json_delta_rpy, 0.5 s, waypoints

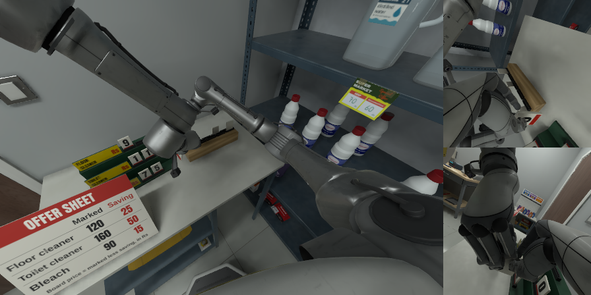R 596 -5 202, -23 25 -94, -24 92 30, 0, tips 17 40 134, 18 56 135, 7 49 67, -11 47 60. L 566 -18 203, 53 36 -77, -34 92 20, 10, tips 16 -32 134, 17 -69 136, 7 -47 80, -11 -43 71. Base. Camera 133 -29 657, 64 -22 -73, -32 -95 0

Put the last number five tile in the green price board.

{"right": {"position": {"x": -0.3, "y": 1.7, "z": 0.2}, "rotation": {"roll": -0.1, "pitch": 0.0, "yaw": 0.0}, "thumb": {"thumb_x": 4.0, "thumb_y": 27.9, "thumb_z": -12.4}, "index": {"index_x": 4.5, "index_y": -28.0, "index_z": -14.3}, "middle": {"middle_x": 0.0, "middle_y": -0.8, "middle_z": 0.6}, "ring": {"ring_x": 0.0, "ring_y": 0.1, "ring_z": 0.0}}, "left": {"position": {"x": 3.3, "y": 4.4, "z": -4.3}, "rotation": {"roll": 0.1, "pitch": 0.0, "yaw": 0.1}, "grip": 0.01, "thumb": {"thumb_x": 1.4, "thumb_y": -6.6, "thumb_z": 0.0}, "index": {"index_x": 1.2, "index_y": 10.5, "index_z": 0.1}, "middle": {"middle_x": -0.1, "middle_y": -0.1, "middle_z": 0.2}, "ring": {"ring_x": 0.0, "ring_y": 0.3, "ring_z": 0.0}}}
